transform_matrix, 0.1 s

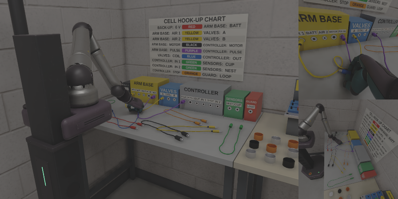R 538 89 0, 32 36 -88, 76 -66 0, 4, tips 18 33 106, 18 60 107, 7 44 74, -10 40 66, -22 39 60. Base. Camera -580 -785 509, 79 54 -29, 56 -83 -4
matrix: 0.573 0.755 0.318 0.538 0.662 -0.655 0.364 0.089 0.483 0.002 -0.876 0.000; gripper: 0.004; thumb: 0.018 0.033 0.106; index: 0.018 0.060 0.107; middle: 0.007 0.044 0.074; ring: -0.010 0.040 0.066; little: -0.022 0.039 0.060
base: 0.000 0.000 0.000

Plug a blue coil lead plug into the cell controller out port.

matrix: 0.575 0.755 0.315 0.537 0.661 -0.656 0.365 0.090 0.482 -0.002 -0.876 -0.002; gripper: 0.000; thumb: 0.019 0.038 0.103; index: 0.019 0.054 0.105; middle: 0.007 0.044 0.071; ring: -0.010 0.040 0.063; little: -0.020 0.039 0.057
